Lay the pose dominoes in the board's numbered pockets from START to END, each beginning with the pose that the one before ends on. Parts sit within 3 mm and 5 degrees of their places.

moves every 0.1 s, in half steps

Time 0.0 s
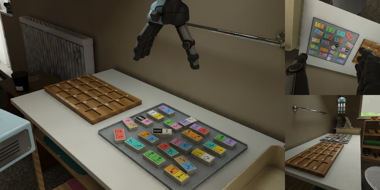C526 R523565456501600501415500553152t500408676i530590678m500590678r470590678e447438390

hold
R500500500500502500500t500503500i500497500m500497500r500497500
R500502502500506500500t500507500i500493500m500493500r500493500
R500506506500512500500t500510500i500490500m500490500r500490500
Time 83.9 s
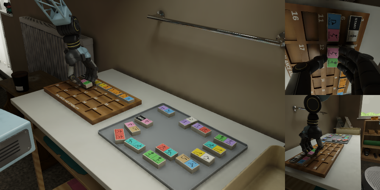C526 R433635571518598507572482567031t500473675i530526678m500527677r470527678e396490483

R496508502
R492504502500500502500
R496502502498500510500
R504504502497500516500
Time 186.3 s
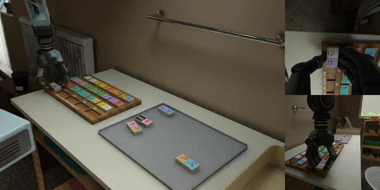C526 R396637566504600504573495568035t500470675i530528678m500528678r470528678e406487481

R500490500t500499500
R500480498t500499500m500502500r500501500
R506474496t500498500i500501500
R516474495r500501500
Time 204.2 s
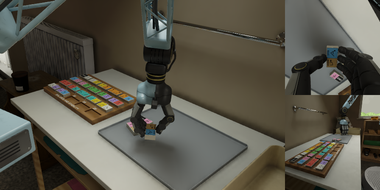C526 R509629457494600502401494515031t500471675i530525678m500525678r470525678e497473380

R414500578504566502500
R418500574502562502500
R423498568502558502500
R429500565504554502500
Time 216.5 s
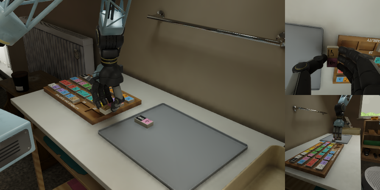C526 R470628498496600509434491574031t500472676i530526678m500526678r470526678e490475414

R452500532504568500500e437464559
R452500532504566500500e431466561
R454500530504562500500e425466562
R457498528504560498500e421468560
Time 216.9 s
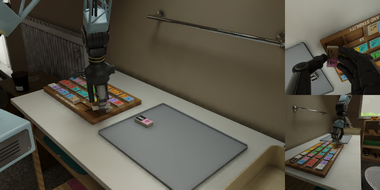C526 R460629505501599513476488596031t500472676i530526678m500526678r470526678e476468427

R459498528504558498500e419472558
R459500528504556498500
R461502526502554498500
R461504526502554498500
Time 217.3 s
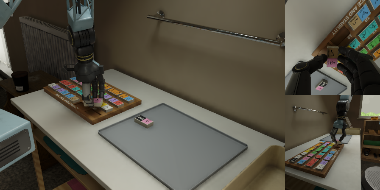C526 R452629511507599513517486598031t500472676i530526678m500526678r470526678e458463440

R463504526502554496500
R459504528502554496500
R459506528502554496500e428502547
R463508526502554496500e434508543
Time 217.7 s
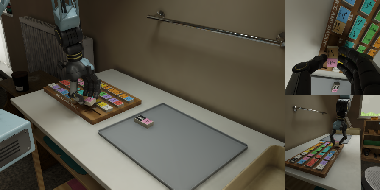C526 R443630517514598510554484583031t500472676i530526678m500526678r470526678e442462450

R465508522502548496500e440510539
R473506517502534496500
R486506509500520498500
R496504504500510500500
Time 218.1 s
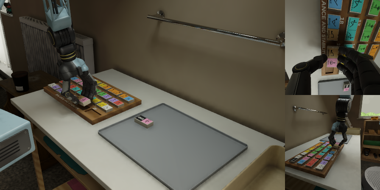C526 R439632520518598507571482568031t500472676i530526678m500526678r470526678e433464457

hold
R498498502
hold
hold
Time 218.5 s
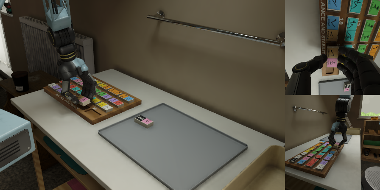C526 R438632520518598507571482568031t500472676i530526678m500526678r470526678e432464457

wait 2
R500506500
R500510500
R498512500
R498510500
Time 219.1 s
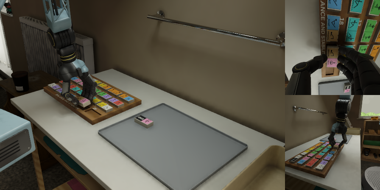C526 R438633520518598507571482568031t500472676i530526678m500526678r470526678e432465458

R500510500
R500512500
R496510500500502500500
R492504502
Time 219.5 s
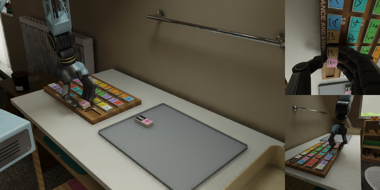C526 R438636520518598507571482568031t500472676i530526678m500526678r470526678e431466460

R494502502498500504500
R502504500495500514500
R508508500495500520500
R508508502497500520500
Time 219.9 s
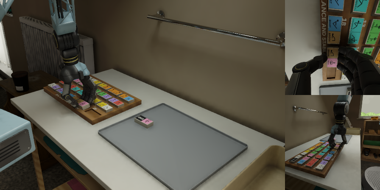C526 R438637520510599504573489568031t500472675i530526678m500526678r470526678e441469459

R504504502497500514500
hold
R502502500500500502500
R500500500
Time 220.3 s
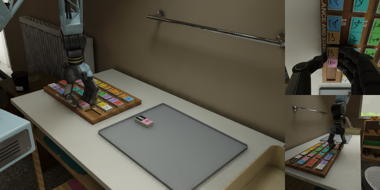C526 R438637520504600503573495568031t500472675i530526678m500526678r470526678e448471457

Rt500512497
Rt500506498i500497499m500496499r500497499
Rt500500499i500501500m500501500r500501500
Rt500499500
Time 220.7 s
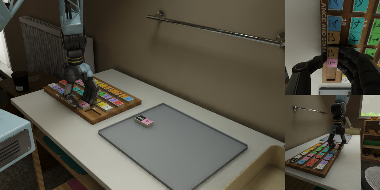C526 R438637520504600503573495568033t500471675i530527678m500527678r470527678e448471457

Ri500501500m500501500r500501500
Rt500499500i500501500m500501500r500501500
Rt500498500i500502500m500502500r500502500
Rt500497500i500502500m500502500r500502500
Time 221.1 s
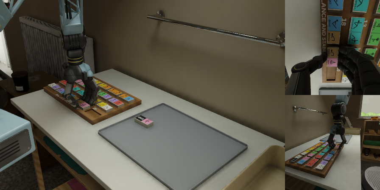C526 R438637520504600503573495568036t500470675i530529678m500529678r470529678e448471457

Rt500497500r500501500
Rt500497500
hold
R500492500
R500480500
R502472498498496500500i500501500m500501500
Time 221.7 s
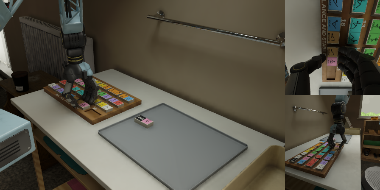C526 R438636521504600504573495568040t500467675i530530678m500530678r470530678e448470456

R506474496498492500500t500500501r500501500
R520478493500478500500e529492471
R533480488500458500500e550496462
R547484480500440502500
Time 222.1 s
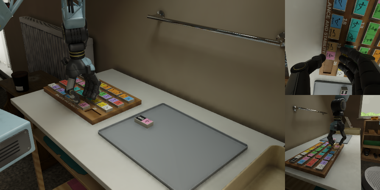C526 R442630519504600504560495580041t500467676i530531678m500531678r470530678e454468450

R553490477500428502500
R557496475500422502500
R559498475498422502500
R559500477498422502500e583528446
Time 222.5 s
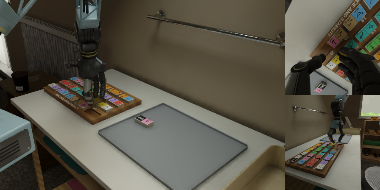C526 R454629514501600504509496600041t500467676i530531678m500531678r470530678e470471439

R557500477500424500500e581532446
R557500477500424500500e573532445
R557500477500424500500e565532447
R555502477500424502500e563536447
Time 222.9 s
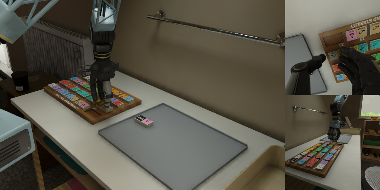C526 R466629509499600504453496588041t500467676i530531678m500531678r470530678e486477427

R555500477498424502500e561536447
R557500479500424500500e555538449
R555500479500426500500e551538448
R555500477500426500500e546536450
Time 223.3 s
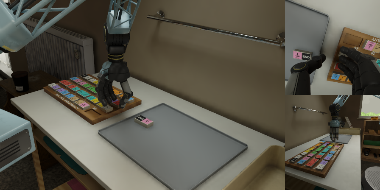C526 R478629504497600502413496550041t500467676i530531678m500531678r470530678e498485415

R555500477500424500500e542536452
R555500479500424498500e538536456
R555504477500424498500e534538458
R555508477500424500500e532538460
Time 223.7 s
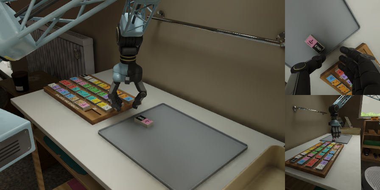C526 R490629499497600500400497495041t500467676i530531678m500531678r470530678e507493405

R557514477500424500500e532542464
R555518479500426498500e530540465
R547520480500434498500e523538471
R541516484500444500500
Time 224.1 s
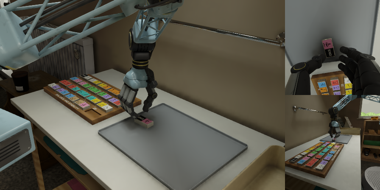C526 R502633494498600498417497444041t500467676i530531678m500531678r470530678e513502397

R529514487500462500500
R516512493500478500500
R506508498500488498500
R504504500
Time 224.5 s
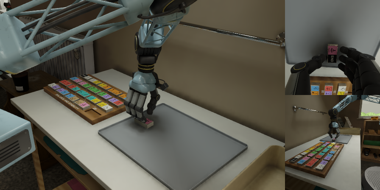C526 R506635492498600498430497428041t500467676i530531678m500531678r470530678e515506395

hold
R500500500500500500500
hold
hold
R498508498500502500500
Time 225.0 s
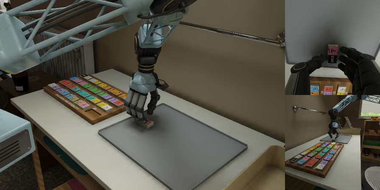C526 R506636492499600498431497428041t500467676i530531678m500531678r470530678e515506395

R496518498500504500500
R496522498500504500500
R498520500
R500514500
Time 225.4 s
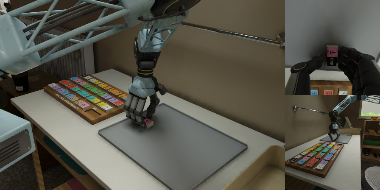C526 R506640492498600498429497430041t500467676i530531678m500531678r470530678e515507397

R500508500
hold
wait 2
Rt500505500i500496500m500496500r500497501
R500502500t500506500i500494500m500494500r500495501
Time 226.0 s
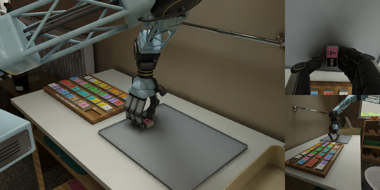C526 R506641492498600498429497430039t500468676i530530678m500530678r470530678e515508397

Rr500495500
Rt500504499i500498499m500498499r500498499
Rt500508497i500497498m500496498r500496498
Rt500513495i500495498m500494498r500494498
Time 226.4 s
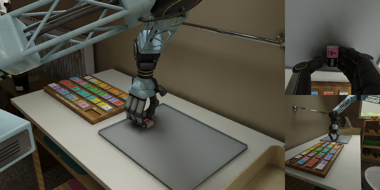C526 R506641492499600498429497430032t500471676i530527678m500527678r470527678e515508397

R500490500t500512496e502500492
R500470500t500514495i500493498m500493498r500493498
R498460498500504500500t500515495i500492498m500491498r500492498
R494458500500508500500
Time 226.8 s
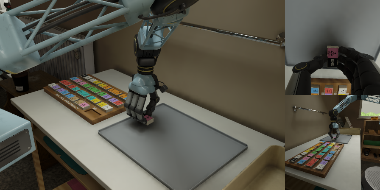C526 R506636491499600498428498430031t500473675i530527678m500527678r470527678e515505395

R486466503500520502500t500515495i500491498r500491498
R478470507498540502500i500492498e488476505
R466478508498558504500
R459486510500570504500
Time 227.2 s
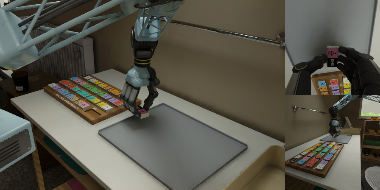C526 R501630493496600498412496453031t500473675i530526678m500526678r470527678e512500396

R455492510500576504500
R455496510500578504500e479468519
R453498510502578504500t500514496i500493498m500492498r500493498e479468517
R455500510504578504500
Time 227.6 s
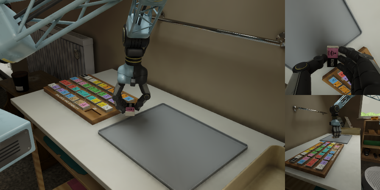C526 R492629495494600502401494508031t500473675i530526678m500526678r470527678e507492401

R453500510504578504500
R455500510502578504500t500513496
R458500508504574502500e458454532
R460500508504570502500
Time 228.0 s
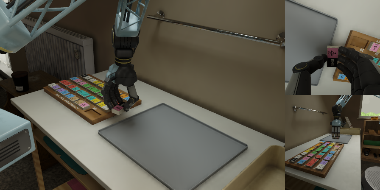C526 R482629497494599508421490561031t500472676i530526678m500526678r470527678e498481407

R460498508504568502500m500493498
R460498508504568500500
R460500508504566500500
R462500508502564500500e427456555
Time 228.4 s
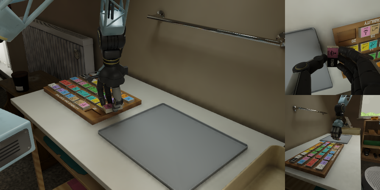C526 R473629499499599513460487591031t500472676i530526678m500526678r470527678e484470418

R464500508502562500500e423460554
R464498508502560498500e417462556
R466500506502558498500e415466556
R468502506502554498500e417472554
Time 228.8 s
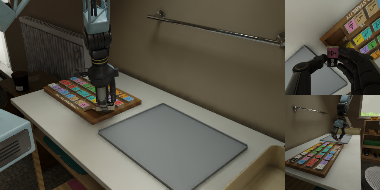C526 R466629501505599514504485599031t500472676i530526678m500526678r470527678e467462430

R470504509502552496500e419480552
R470504509502550496500e421484550
R470504507502550496500
R470506507502550498500
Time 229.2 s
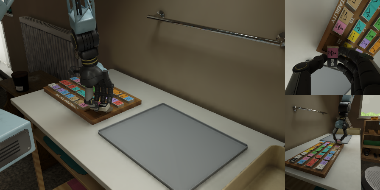C526 R459630503512598513540483590031t500472676i530526678m500526678r470527678e450459441

R470506507500550498500
R472506509500548496500
R478506507500538496500
R486506503500524498500
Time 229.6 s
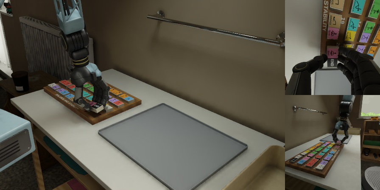C526 R453631504517598509568482571031t500472676i530526678m500526678r470527678e437459449

R496504500
R498502500500504500500
hold
hold
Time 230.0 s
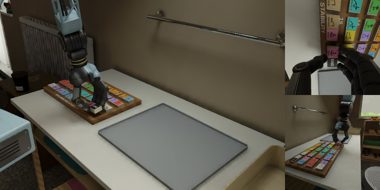C526 R453632505518598508571482567031t500472676i530526678m500526678r470527678e436459450

hold
R500502500
R498506500
R498510500
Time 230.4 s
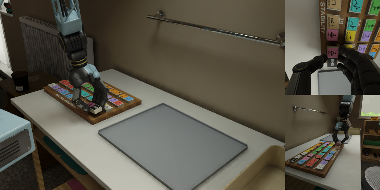C526 R453633505518598508571482568031t500472676i530526678m500526678r470527678e436460451

R498512500500502500500
R498512500
R500510500
R500510500
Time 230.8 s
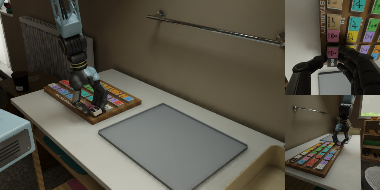C526 R452635505518598507572482567031t500472676i530526678m500526678r470527678e435461453

R498508500
R494506500e498504506
R494504502500500502500
R500504502498500510500e547508488
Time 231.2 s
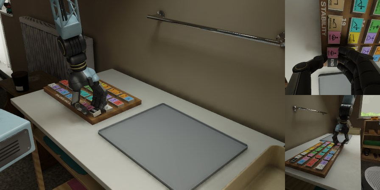C526 R451636505518598507572482567031t500472676i530526678m500526678r470527678e435462454

R506506500495500518500e577514478
R508506500495500520500
R506506500497500518500
hold
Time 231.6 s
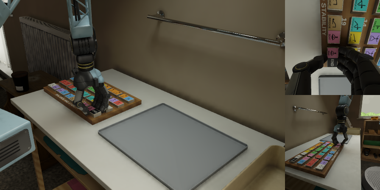C526 R452637505504600504574494567031t500472676i530526678m500527678r470527678e451466449

R502502500
R500500502500500500500
hold
hold
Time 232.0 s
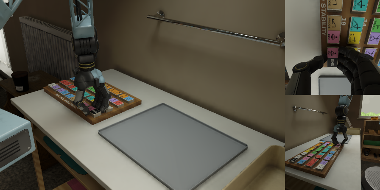C526 R453637505504600504574494567031t500472676i530526678m500527678r470527678e453466448

Rt500508498i500496499m500495499r500495499
Rt500502500i500499500m500499500r500499500
Rt500499500i500501500m500501500r500501500
hold
Rt500499500i500501500m500501500r500501500
Rt500499500i500501500m500501500
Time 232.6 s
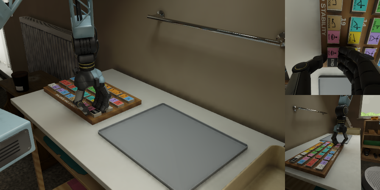C526 R453637505504600504574494567034t500471676i530528678m500528678r470529678e453466448

Rt500497500i500503500m500503500r500503500
Rt500496500i500502500m500502500r500502500
hold
Rt500497500
R500496500t500497500
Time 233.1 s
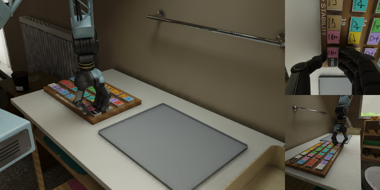C526 R453637505504600504574494567039t500468676i530530678m500530678r470531679e453466448

R500484500
R498468498t500499500
R498452492
R495440484t500501500
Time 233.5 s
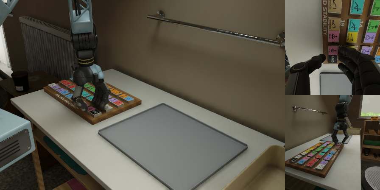C526 R452631504504600504574494567041t500466676i530530678m500530678r470531679e452462444

R489432475
R484432461e485452433
R480436453
R480446449
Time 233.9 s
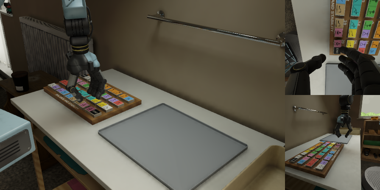C526 R449617497505600505574494567040t500467676i530530678m500530678r470531679e448451430

R482460455
R486474465
R491486478
R494494490
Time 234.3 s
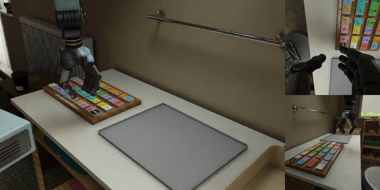C526 R446610489504600505574494567040t500467676i530530678m500530678r470531679e443445422

R498498498
hold
hold
hold
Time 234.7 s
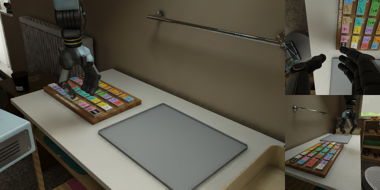C526 R446610489504600504574494567040t500467676i530530678m500530678r470531679e443445421

hold
hold
hold
hold
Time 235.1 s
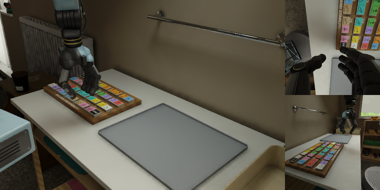C526 R446610489504600504574494567040t500467676i530530678m500530678r470531679e443445421

hold
hold
hold
hold
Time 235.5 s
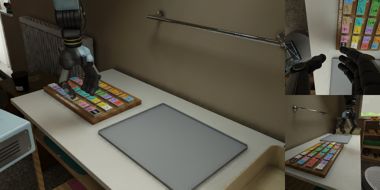C526 R446610489504600504574494567040t500467676i530530678m500530678r470531679e443445421

done
